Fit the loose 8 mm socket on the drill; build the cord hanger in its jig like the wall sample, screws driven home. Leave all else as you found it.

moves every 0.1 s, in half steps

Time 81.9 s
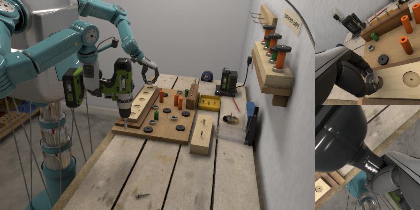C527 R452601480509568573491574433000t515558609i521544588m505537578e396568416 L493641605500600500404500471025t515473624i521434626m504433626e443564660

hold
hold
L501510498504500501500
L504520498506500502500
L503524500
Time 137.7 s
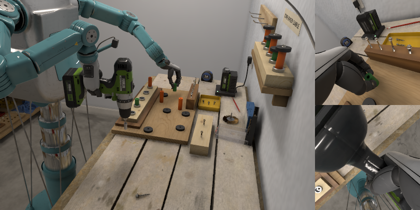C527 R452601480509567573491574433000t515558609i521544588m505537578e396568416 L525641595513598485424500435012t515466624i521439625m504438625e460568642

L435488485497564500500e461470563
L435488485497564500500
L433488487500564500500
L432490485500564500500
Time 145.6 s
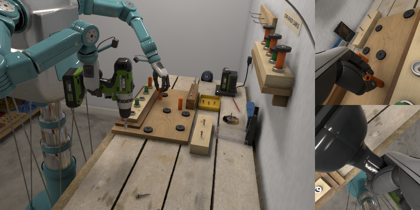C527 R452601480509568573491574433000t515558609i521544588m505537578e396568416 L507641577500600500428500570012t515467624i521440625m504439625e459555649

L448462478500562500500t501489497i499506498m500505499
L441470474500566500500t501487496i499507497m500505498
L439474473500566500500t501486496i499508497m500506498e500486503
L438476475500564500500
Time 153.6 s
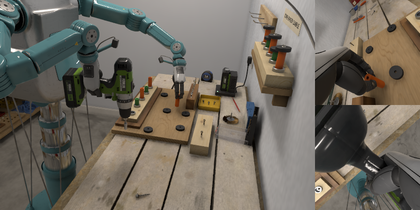C527 R452601480509568573491574433000t515558609i521544588m505537578e396568416 L528639556500600500486500599012t515466623i521440625m504438625e473563617

L416474457500506500500
L409482451499506502500t501490497i499507498m500505498e502458523
L404484450499506502500t501488497i499508498
L404484450500506500500t501487496i499508497
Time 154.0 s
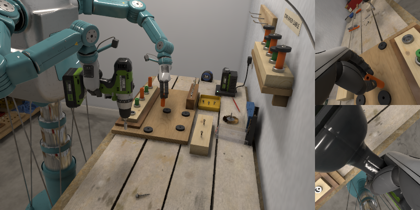C527 R452601480509568573491574433000t515558609i521544588m505537578e396568416 L507634545501600500490500599012t515466624i521440625m504438625e473554623

L404484450500506500500i500509497m500506498
L406482451500506503500
L406484451500506503500e510462469
L410486452499506502500e507480472
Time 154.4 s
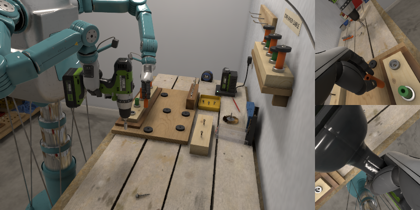C527 R452601480509568573491574433000t515558609i521544588m505537578e396568416 L487631535500600500495500600011t515466624i522441625m504439625e475544618

L419486457499506502500e505494478
L436486465
L455492476
L472496487500502500500t500491498i499505499m501504499
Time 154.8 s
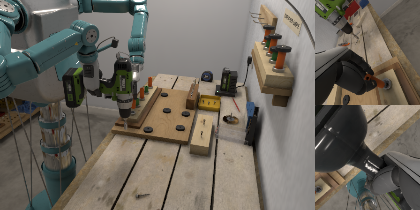C527 R452601480509568573491574433000t515558609i521544588m505537578e396568416 L476629528500600500497500600011t515466624i522441625m503439625e476544614

hold
Lm501504498
hold
hold
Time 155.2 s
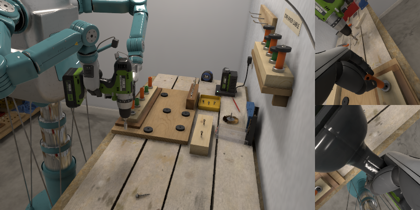C527 R452601480509568573491574433000t515558609i521544588m505537578e396568416 L475629528500600500498500600012t515467624i521440625m504438625e476544614

L496506502497498497500
L496512502494498495500
L496516502494500498500
L499516502
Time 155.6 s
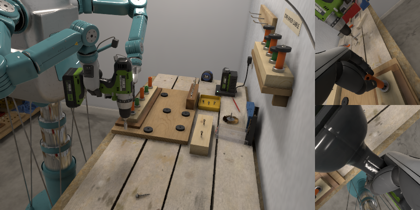C527 R452601480509568573491574433000t515558609i521544588m505537578e396568416 L474632528502600497497503600012t515467624i521440625m504438625e475548616

L499518502
L497520500
L499518502
L499514502
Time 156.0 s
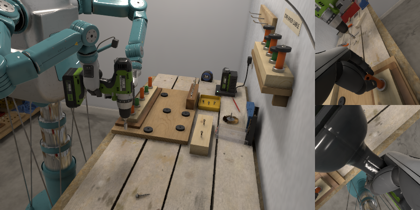C527 R452601480509568573491574433000t515558609i521544588m505537578e396568416 L474635528502600497497503600012t515467624i521440625m504438625e475551615

L499508502500500497500
hold
L499500502500500500500
hold
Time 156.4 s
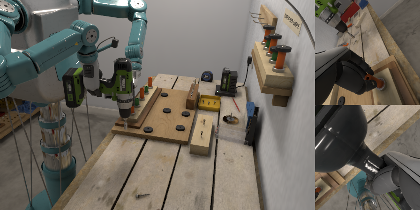C527 R452601480509568573491574433000t515558609i521544588m505537578e396568416 L474636528502600497497503600012t515467624i521440625m504438625e475552616

hold
hold
Lt501495499i500503499m500502499
Lt499500500i500501500m500501500
Lt500501500i500499500m500499500
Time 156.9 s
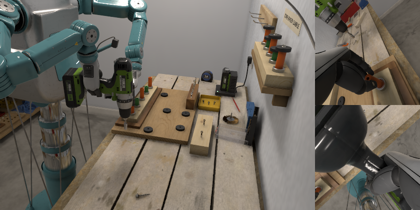C527 R452601480509568573491574433000t515558609i521544588m505537578e396568416 L474636528502600497497503600014t515468625i521440626m504438625e475552615

Lt500501500i500498500m500498500
Lt500502500i500497500m500497500
Lt500503500i500497500m500497500
Lt500508500i500491500m500492500
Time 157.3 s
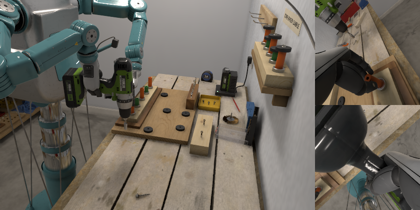C527 R452601480509568573491574433000t515558609i521544588m505537578e396568416 L474636528502600497497503600020t515471625i521437625m504434625e475552615

Lt500513500i500487500m500487500
Lt500514500i500485500m500486500
Lm500492500
hold
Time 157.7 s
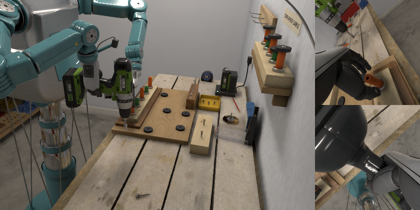C527 R452601480509568573491574433000t515558609i521544588m505537578e396568416 L474636528502600497497503600049t515485625i521421626m504421625e475552615

hold
hold
hold
L500492500
L501478498
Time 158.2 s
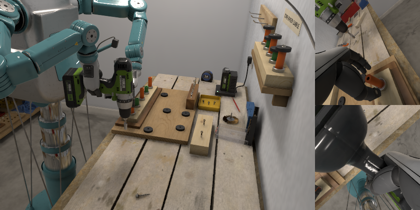C527 R452601480509568573491574433000t515558609i521544588m505537578e396568416 L474636528502600497497503600050t515486625i521420625m504421625e475552615

L513470485502500501500
L532472464e510452446
L550490443502500501500e509478432
L563516433503500500500e504528426
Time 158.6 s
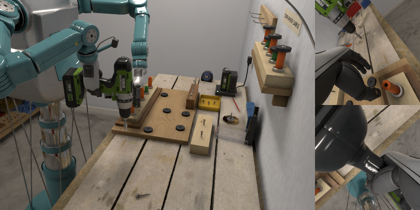C527 R452601480509568573491574433000t515558609i521544588m505537578e396568416 L481631521502600498497502600050t515486625i521420625m504421625e477545607

L563536433503500503500
L556540438
L541540453
L524534473501500498500
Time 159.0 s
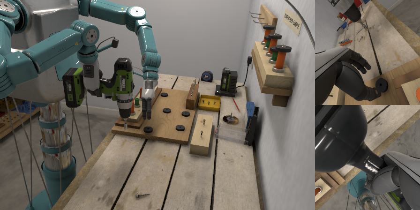C527 R452601480509568573491574433000t515558609i521544588m505537578e396568416 L493640507500600500497500600050t515486625i521420625m504421625e475558594

L510524490
L503512497
hold
hold
L499498502
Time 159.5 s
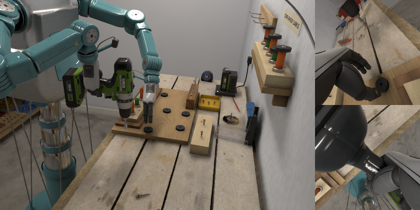C527 R452601480509568573491574433000t515558609i521544588m505537578e396568416 L494642506500600500497500600050t515486625i521420625m504421625e474562591

hold
hold
L499506502
L500516500
L500530500
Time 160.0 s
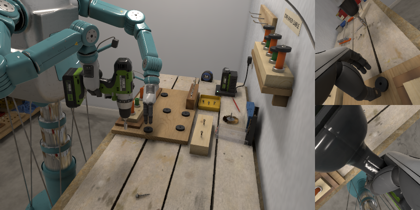C527 R452601480509568573491574433000t515558609i521544588m505537578e396568416 L494644506501600500497500600050t515486625i521420625m504421625e474563591

L499540502
L500546503
L500544500
L499534502500500500500
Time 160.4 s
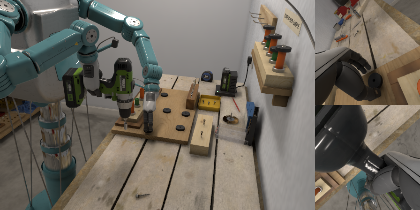C527 R452601480509568573491574433000t515558609i521544588m505537578e396568416 L494652506500600500497500600050t515486625i521420625m504421625e471571588

L499522502
hold
hold
hold
L499500502t500493500i500506500m500506500
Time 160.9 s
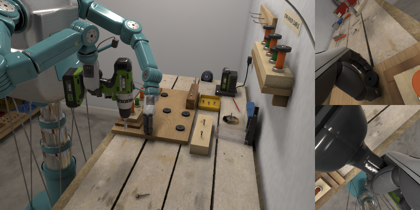C527 R452601480509568573491574433000t515558609i521544588m505537578e396568416 L494656506500600500497500600050t515486625i521420625m504421625e470573588

Lt500488500i500511500m500511500
Li500512500m500511500
Lt501494499i500503499m500501499
Lt501489497i499504498m500501498
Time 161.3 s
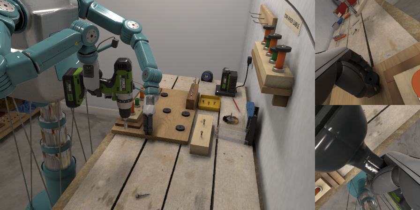C527 R452601480509568573491574433000t515558609i521544588m505537578e396568416 L494656506500600500497500600034t515478625i522429626m504429626e470573588

Lt502483496i499507498m500503498
L500492500t501485496i499509498m500505499
L500480500i500510498m500506499e509480502
L497460503e517462511
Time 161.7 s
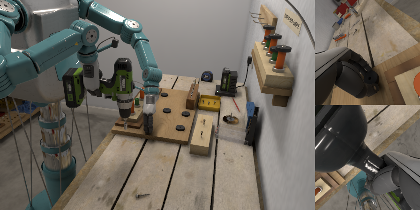C527 R452601480509568573491574433000t515558609i521544588m505537578e396568416 L494655506500600500497500600033t515475624i521428625m504427625e470571588

L495438506e522446521
L486422517e526430534
L469418534e525416549
L452426552e519412562
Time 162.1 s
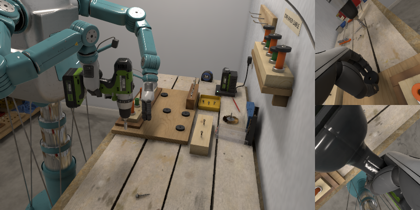C527 R452601480509567573491574433000t515558609i521544588m505537578e396568416 L491640510501600500497500600033t515476624i522428625m504428625e475557595

L442438564e510416563
L440452567e503428559
L445458561
L453468547
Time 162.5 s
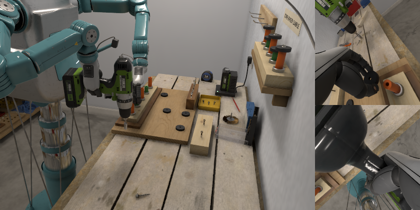C527 R452601480509567573491574433000t515558609i521544588m505537578e396568416 L481630521501600500497500600033t515476624i522428625m504428625e477542608

L466478535
L481488520
L492494509
hold
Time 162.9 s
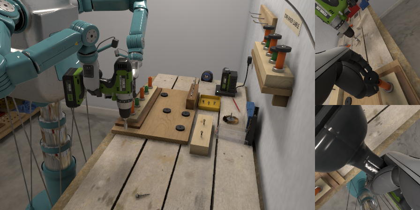C527 R452601480509568573491574433000t515558609i521544588m505537578e396568416 L475625528500600500497500600033t515476624i522428625m504428625e476540614

hold
L499514502496500502500
L497526503492500501500
L497528503t500486497
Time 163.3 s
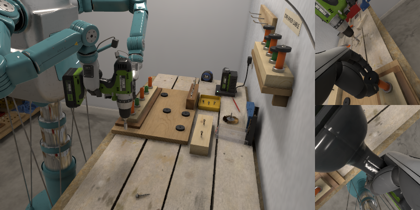C527 R451601480509568573491574433000t515558609i521544588m505537578e396568416 L475627528500600498497502600033t515476624i522428625m504428625e476543615

L499522502497500500500
L498518499
L497514500
L499510502
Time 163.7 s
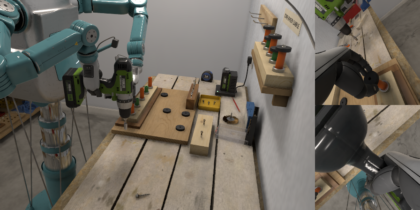C527 R452601480509568573491574433000t515558609i521544588m505537578e396568416 L475632528499600496497504600033t514476624i522428625m504428625e476546614

L499508502
hold
hold
hold
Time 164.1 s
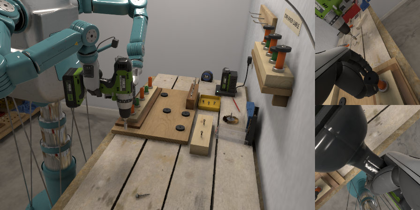C527 R452601480509568573491574433000t515558609i521544588m505537578e396568416 L475633528499600496497504600033t514476624i522429625m504428625e476547614

Lt500493499i499505499m501503499
Lt500499500i500501500m500501500
Lt500501500i500499500m500499500
Lt500501500i500498500m500498500
Lt500501500i500497500m500497500
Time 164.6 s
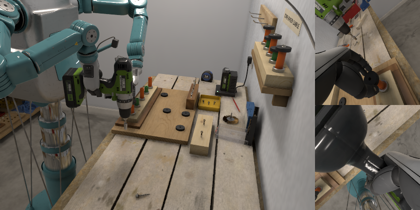C527 R452601480509568573491574433000t515558609i521544588m505537578e396568416 L475633528499600496497504600036t514478624i522427625m504427625e476547614

Lt500502500i500497500m500497500
Lt501508500i500494500m500494500
hold
Lm500497500
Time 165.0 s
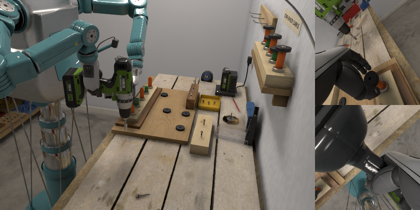C527 R452601480509568573491574433000t515558609i521544588m505537578e396568416 L475633528499600496497504600048t515484624i522421625m504421625e476547614

hold
hold
hold
L502490501500496500500
L504476501500490500500
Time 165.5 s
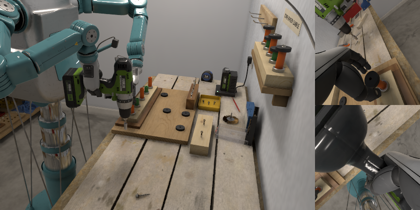C527 R452601480509568573491574433000t515558609i521544588m505537578e396568416 L475632528499600496495504600051t515486624i522420625m504420625e475547615

L521468494500480500500
L548472485501470498500
L575488479503462500500e504508480
L593512473502456501500e505520465
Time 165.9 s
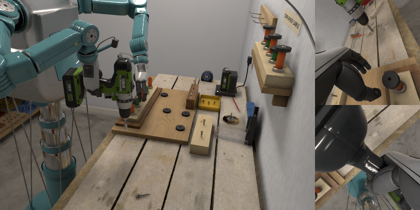C527 R451601480509568573491574433000t515558609i521544588m505537578e396568416 L484628525500600497476503597051t515486624i522420625m504420625e475548615

L601530469500454500500e504534454
L602536470501452498500
L602534470503452500500
L602534470503452500500
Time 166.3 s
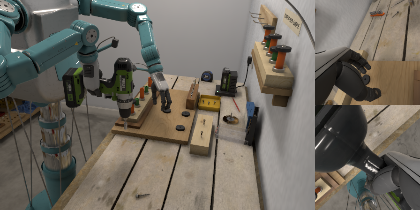C527 R452601480509568573491574433000t515558609i521544588m505537578e396568416 L506634518500600499445501584051t515486624i522420625m504420625e476555603

L598534469501454498500
L590532473501458498500
L572526479501466498500
L551518485500476497500
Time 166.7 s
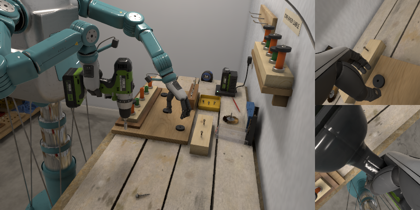C527 R452601480509568573491574433000t515558609i521544588m505537578e396568416 L525641512499600500422499562051t515486624i522420625m504420625e473563587

L530510491500486497500
hold
hold
hold
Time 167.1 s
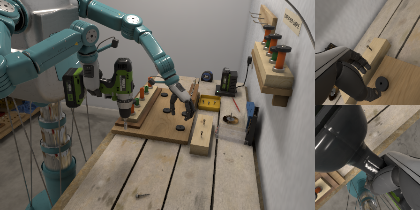C527 R452601480509568573491574433000t515558609i521544588m505537578e396568416 L528642512500600500419500559051t515486624i522420625m504420625e471566582

L500506500
L501516498
L500530497
L501540498
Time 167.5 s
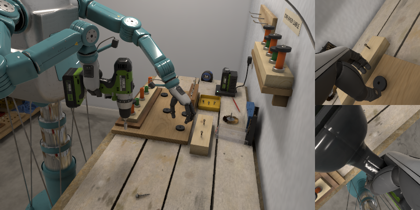C527 R452601480509568573491574433000t515558609i521544588m505537578e396568416 L528647511500600500419500559051t515486624i522420625m504420625e470568580

L500544500
L500542500
L500534500
L500524500
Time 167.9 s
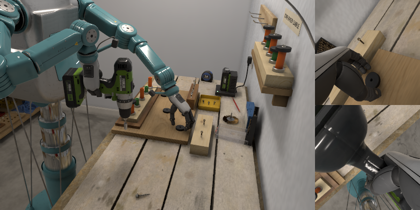C527 R452601480509568573491574433000t515558609i521544588m505537578e396568416 L528655511500600500419500559051t515486624i522420625m504420625e465575573

hold
hold
hold
Lt500493500i500505500m500505500
Lt500488500i500511500m500511500
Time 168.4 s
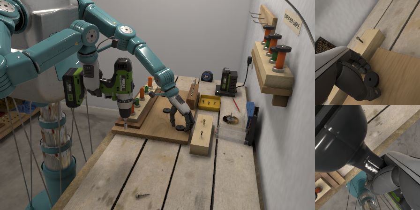C527 R452601480509568573491574433000t515558609i521544588m505537578e396568416 L529656511500600500419500559045t515483624i521423625m504423625e463576572

L499500502t500488500i500512500m500512500
Lt500497500i500501500m500501500
L499500502t501493498i499502499m500500499
Lt501487496i499505498m501502498
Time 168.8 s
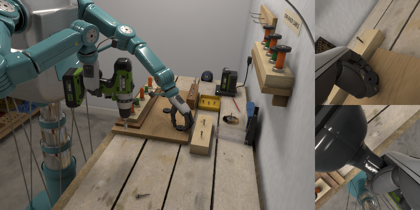C527 R452601480509568573491574433000t515558609i521544588m505537578e396568416 L529656511500600500419500559034t515477624i521428625m504427625e463576572

L497494503500502500500t501486496i499508498m501504498
L495480503500506500500t501486497i500510498m500506498
L485466511500514500500t500492499i500507499m500505499e532484565
L470460524500524500500e537478593
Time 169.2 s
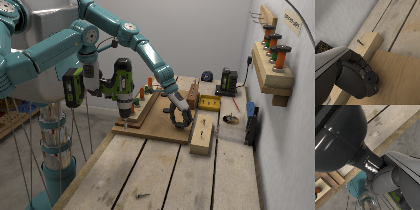C527 R452601479509568573491574433000t515558609i521544588m505537578e396568416 L526652512500600500424500564033t515477624i521429625m504428625e467574578

L453456539498530499500t500491498e538470609
L432460551500536500500t501488497i499507499
L419464558499538502500t501486497
L415468562500540503500t501486497i499508498m500505499
